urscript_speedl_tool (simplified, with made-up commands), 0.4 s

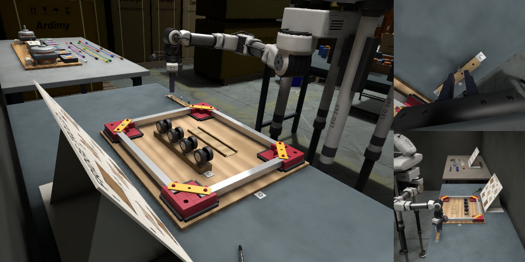R -96 373 1162, 0 100 0, -11 0 99, 23. Base. Camera 420, 2 45 89, 100 -5 0

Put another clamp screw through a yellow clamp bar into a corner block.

speedl(in_tool([0.002, -0.001, 0.055, 0.00, 0.00, 0.00]), a=5)
rq_move(201)
set_base([0.000, 0.000, 0.000])
